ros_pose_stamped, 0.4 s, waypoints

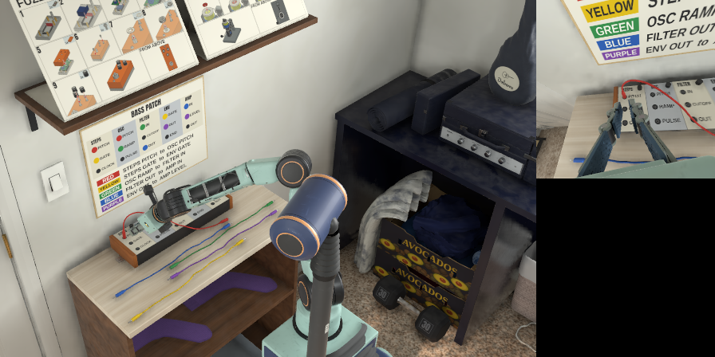R 612 218 123, 68 11 -73, 18 -98 2, 17. Base. Camera -744 1004 1532, 55 -56 -62, -70 -71 1
pose: {position: {x: 0.6123, y: 0.2176, z: 0.1235}, orientation: {x: -0.925, y: -0.089, z: -0.369, w: 0.022}}
gripper: {position: 0.0169}
base: {forward: 0.0000, left: 0.0000, turn_left: 0.000}

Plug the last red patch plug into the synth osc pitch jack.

pose: {position: {x: 0.5820, y: 0.1943, z: 0.1553}, orientation: {x: -0.917, y: -0.222, z: -0.316, w: -0.100}}
gripper: {position: 0.0207}
base: {forward: 0.0000, left: -0.0001, turn_left: 0.000}
